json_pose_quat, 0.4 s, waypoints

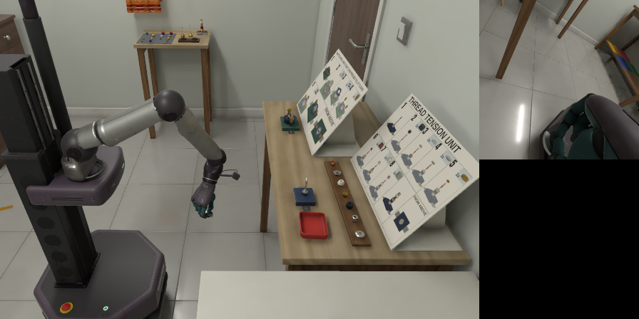R 473 37 555, 0 0 -100, -44 -90 0, 0, tips 18 38 106, 19 53 108, 7 45 64, -10 42 57, -22 41 52. Base. Camera 603 -1032 1563, 0 82 -57, 100 1 1
{"arm": {"position": [0.473, 0.037, 0.555], "rotation": [0.001, -0.974, 0.227, -0.002], "gripper": 0.000, "thumb": [0.018, 0.038, 0.106], "index": [0.019, 0.053, 0.108], "middle": [0.007, 0.045, 0.064], "ring": [-0.010, 0.042, 0.057], "little": [-0.022, 0.041, 0.052]}, "base": [0.000, 0.000, 0.000]}

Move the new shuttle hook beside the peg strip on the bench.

{"arm": {"position": [0.473, 0.037, 0.660], "thumb": [0.018, 0.041, 0.105], "index": [0.020, 0.049, 0.106], "ring": [-0.011, 0.041, 0.058]}}
